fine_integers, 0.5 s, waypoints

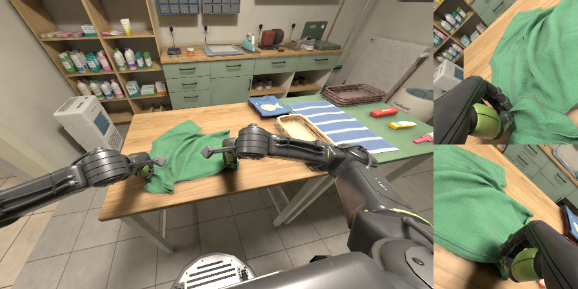R 416 -128 45, 0 0 -100, 100 1 0, 0, tips 14 49 121, 23 55 126, 3 54 125, -12 48 122, -27 50 109. L 430 159 27, 1 0 -100, -100 0 -1, 0, tips 17 -45 122, 21 -60 125, 4 -59 124, -13 -55 122, -28 -56 110. Base. Head -12 45. Camera 101 -17 469, 69 -15 -71, -21 -98 0
41633,-12804,4466,-22129,-22266,32,0,1441,4904,12050,2345,5467,12595,256,5392,12529,-1244,4778,12183,-2748,5026,10921,42984,15860,2710,-22215,22131,-73,0,1662,-4503,12155,2149,-5963,12514,392,-5923,12418,-1270,-5455,12186,-2774,-5642,10961,0,0,0,-2085,7854

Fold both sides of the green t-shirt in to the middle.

42738,-12899,7736,-22129,-22269,14,0,1930,7100,10804,1940,3541,11710,439,4454,12057,-1243,4766,12182,-2731,4946,10936,43525,16432,7685,-22202,22129,-67,0,1919,-6958,10808,1949,-4070,11717,397,-5136,12113,-1271,-5448,12187,-2764,-5685,10962,-1,24,3,-2091,7854
